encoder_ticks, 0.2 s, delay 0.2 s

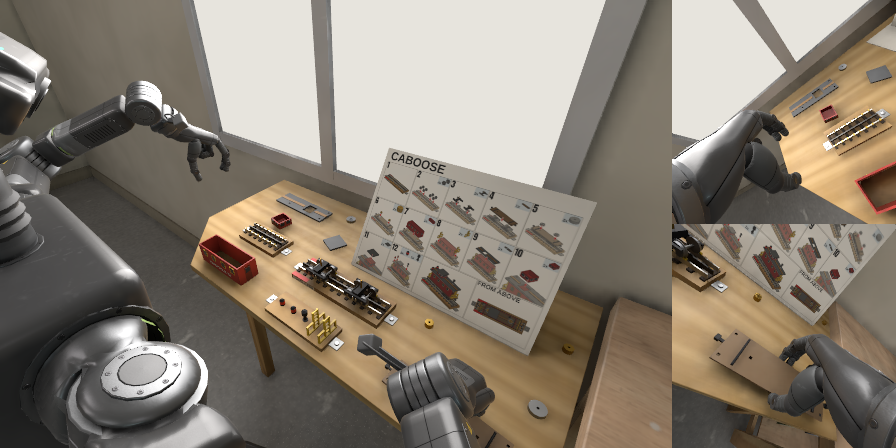R joints 75 99 -90 136 46 -51 59, 346 -380 24, 0 0 -100, 100 -9 1, 52, tips 15 14 124, 24 80 125, 6 80 125, -10 41 57, -21 41 52. L joints 81 77 -56 120 74 -83 41, 440 343 197, 0 0 -100, -100 0 0, 60, tips 15 -9 124, 24 -84 125, 7 -84 126, -10 -40 66, -21 -39 60. Torso joints 264. Base. Camera 26 -451 586, 62 55 -56, 65 -76 -3
2898,3172,1023,3591,2566,1469,2720,52,15,14,124,24,80,125,6,80,125,-10,41,57,-21,41,52,2974,2925,1412,3412,2894,1107,2511,60,15,-9,124,24,-84,125,7,-84,126,-10,-40,66,-21,-39,60,264,0,0,2048

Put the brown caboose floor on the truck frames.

2927,3146,1086,3616,2639,1388,2709,37,16,26,123,23,75,125,6,74,124,-10,42,56,-21,41,51,2974,2925,1412,3411,2893,1107,2511,60,15,-9,124,24,-84,125,6,-84,126,-10,-40,65,-21,-39,59,264,0,0,2048
